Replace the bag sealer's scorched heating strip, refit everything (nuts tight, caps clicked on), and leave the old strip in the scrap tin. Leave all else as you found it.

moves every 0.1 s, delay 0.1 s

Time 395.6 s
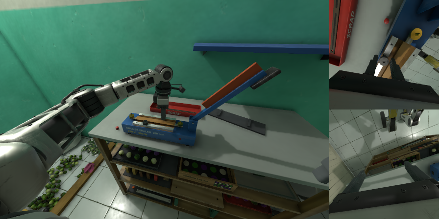C534 R584553269500600500408500538110e624513210 L499585361500600500503500400034e438544325

hold
hold
hold
L500500500500504500500
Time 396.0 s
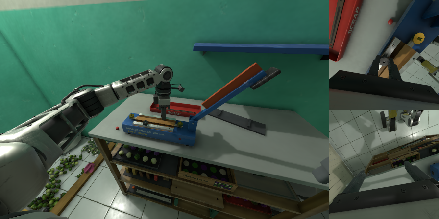C534 R584553269500600500408500538110e624513210 L499585361500600501508501400023e438544325

L500500500500524500500
L500500500500545500500
L500500500500555500500
L500500500500557500500e499494501
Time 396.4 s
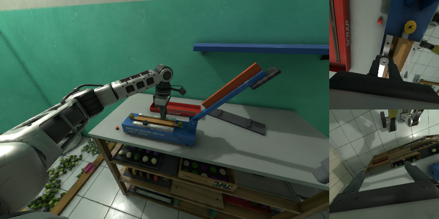C534 R584553269500600500408500538110e624513210 L499585361500600501465501406023e438544325

L500500500500557500500
L500500500500557500500
L500500500500558500500
L500500500500558500500
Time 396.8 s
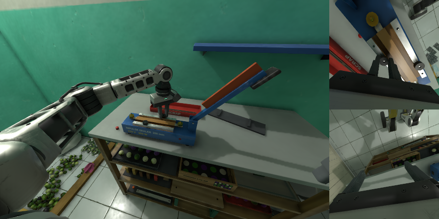C534 R584553269500600500408500538110e624513210 L499585361500600500407501464023e437542325

L500500500500557500500e500494501
L500500500500557500500
L500500500500557500500
L500500500500558500500
